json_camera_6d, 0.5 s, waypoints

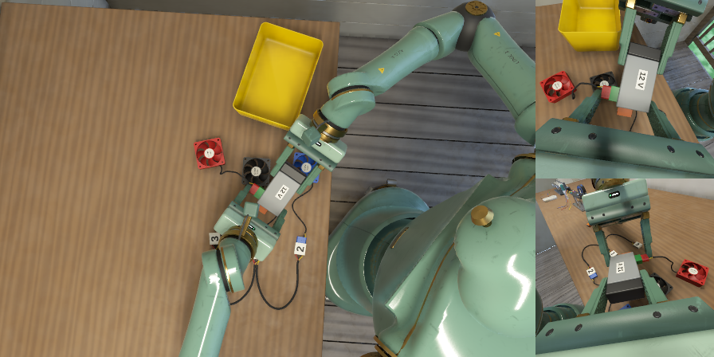R 43 0 942, -51 71 48, -82 -57 -3, 52. L -8 51 955, 32 -50 81, 82 56 2, 77. Camera 1041, -1 -8 -100
{"right": {"position": [0.043, 0.000, 0.942], "rotation": [-0.251, 0.406, -0.879, -0.822, -0.569, -0.029], "gripper": 0.052}, "left": {"position": [-0.008, 0.051, 0.955], "rotation": [0.467, -0.657, -0.592, 0.825, 0.565, 0.024], "gripper": 0.077}}

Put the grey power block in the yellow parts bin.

{"right": {"position": [0.043, 0.000, 0.942], "rotation": [-0.248, 0.406, -0.879, -0.825, -0.565, -0.028], "gripper": 0.042}, "left": {"position": [0.000, 0.056, 0.955], "rotation": [0.463, -0.659, -0.592, 0.828, 0.561, 0.024], "gripper": 0.037}}
